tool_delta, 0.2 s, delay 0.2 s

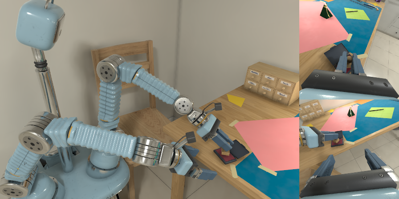R 167 564 536, 79 53 30, 36 1 -93, 94. L 290 597 658, 73 56 -40, -49 0 -87, 18. Camera 656, 0 52 86, 100 0 0

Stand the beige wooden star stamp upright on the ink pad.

R500500500 L492501505500500500482
